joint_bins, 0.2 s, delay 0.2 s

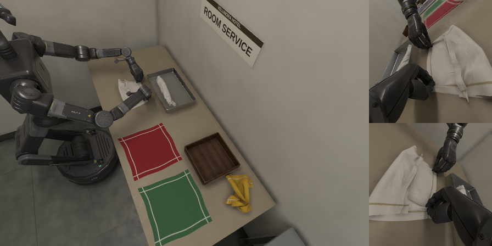R joints 56 20 -50 59 79 -67 -55, 574 -99 814, 1 2 -100, 27 96 2, 0, tips 15 47 120, 22 56 125, 4 54 124, -12 53 122, -28 54 110. L joints 54 16 -39 52 74 -72 -63, 585 107 813, 1 -5 -100, -24 97 -5, 0, tips 15 -51 119, 21 -55 124, 4 -56 124, -12 -53 122, -28 -55 110. Torso joints 308. Base. Camera 354 -1015 1875, 31 47 -82, 89 -45 8

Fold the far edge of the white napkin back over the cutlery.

127 132 127 138 124 127 135 0 128 128 128 128 127 128 128 128 128 128 127 128 128 128 128 126 132 128 139 127 127 134 0 128 128 128 128 128 128 128 128 128 128 128 128 128 128 128 128 128 128 128
